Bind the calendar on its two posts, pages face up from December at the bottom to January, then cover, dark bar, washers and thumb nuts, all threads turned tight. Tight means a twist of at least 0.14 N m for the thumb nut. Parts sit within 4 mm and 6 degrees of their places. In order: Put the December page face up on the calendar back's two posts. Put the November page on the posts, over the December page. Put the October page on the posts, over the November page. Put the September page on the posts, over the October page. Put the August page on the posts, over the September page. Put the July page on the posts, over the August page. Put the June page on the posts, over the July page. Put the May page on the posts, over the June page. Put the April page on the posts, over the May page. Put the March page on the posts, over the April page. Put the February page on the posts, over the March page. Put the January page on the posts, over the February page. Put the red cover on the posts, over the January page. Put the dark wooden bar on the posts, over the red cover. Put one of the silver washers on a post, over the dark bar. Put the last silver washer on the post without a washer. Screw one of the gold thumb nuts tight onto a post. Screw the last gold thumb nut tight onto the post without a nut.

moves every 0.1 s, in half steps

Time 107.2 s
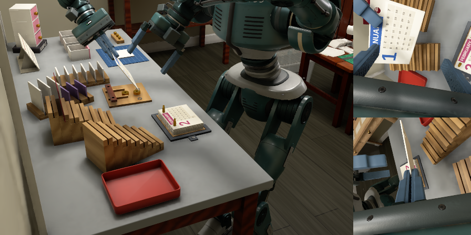C530 R459608517562566458422557475001e441568614 L477610515439577481573564524110e557547471

R523518499513500471500 L481512494493502517500e492504504
R510520503508500480500 L494508500498500508500e495504503
R501514503505500489500
R500506500
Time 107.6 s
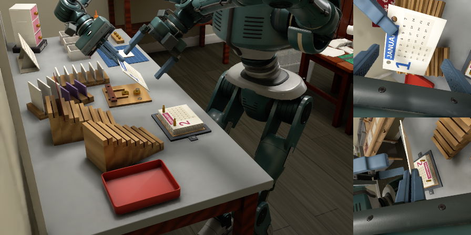C530 R462611517572558462432571479001e440571611 L474612515433571479568571521110e556547472

L500500500500500500500
hold
L498502499
L489508496
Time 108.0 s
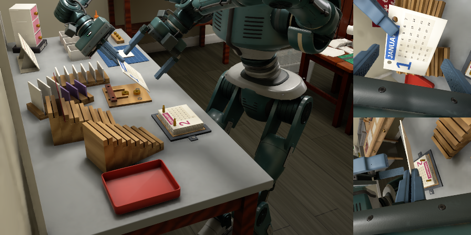C530 R462611517572558462432571480001e440571611 L474612514432571479568571521110e556547472

L478518495
L468526494500502500500
L467528492
L476522495
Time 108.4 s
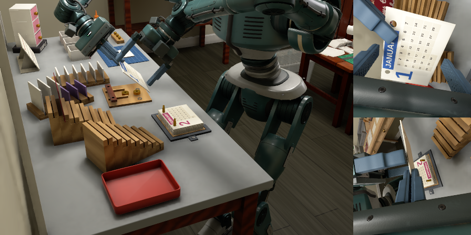C530 R462611517572558462432571480001e440571611 L468617513432571480568571520110e553551472

L489510496
L496502499
hold
hold
L500500500500500500485
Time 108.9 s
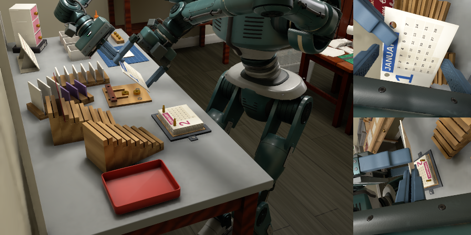C530 R462611517572558462432571479001e440571611 L467618513432571480568571520110e552553473

hold
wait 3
L500500500500500500494
hold
hold
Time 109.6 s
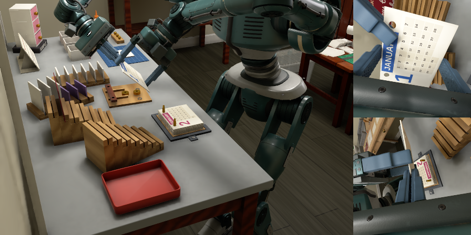C530 R462611517572558462432571479001e440571611 L467618513432571480568571520099e552553473

R500500500500500500515
hold
hold
hold
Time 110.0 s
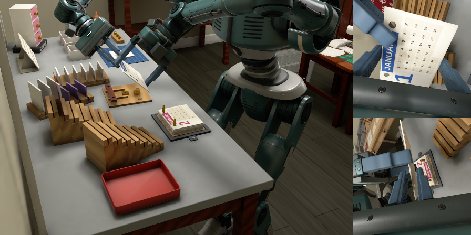C530 R462611517572558462432571480016e440571611 L467618513432571480568571520099e552553473

R492492504
R477480514
R466458517496500507500
R467438513490500518500
